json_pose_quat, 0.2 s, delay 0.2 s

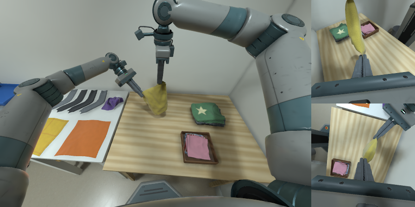R 560 -77 365, 2 3 -100, 99 -10 2, 1. L 634 21 216, -42 -60 -68, -82 57 0, 2. Base. Camera 136 -9 658, 68 -8 -73, -11 -99 0
{"right": {"position": [0.560, -0.077, 0.365], "rotation": [0.005, -0.741, -0.671, -0.019], "gripper": 0.001}, "left": {"position": [0.634, 0.021, 0.216], "rotation": [0.355, 0.423, -0.813, 0.185], "gripper": 0.002}, "base": [0.000, 0.000, 0.000]}

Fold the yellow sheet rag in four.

{"right": {"position": [0.526, -0.042, 0.347], "rotation": [0.003, -0.731, -0.682, -0.029], "gripper": 0.003}, "left": {"position": [0.635, 0.058, 0.226], "rotation": [0.292, 0.348, -0.883, 0.119], "gripper": 0.003}, "base": [0.000, 0.000, 0.001]}
